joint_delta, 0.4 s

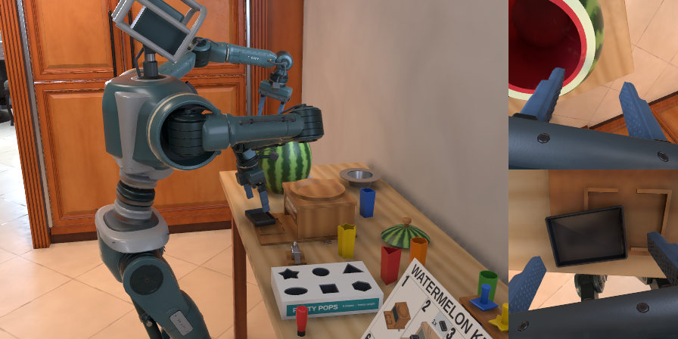R joints 89 4 -112 108 -112 73 -70, 354 42 86, 23 0 -97, 0 -100 0, 110. L joints 116 34 -128 62 -67 94 64, 545 347 274, -18 18 -97, -68 68 26, 60. Torso joints 434. Base. Camera -339 -1420 750, 40 86 -33, 91 -42 -1

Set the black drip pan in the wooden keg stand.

R468479483442483486511500 L501500500501500500501500 B500500500
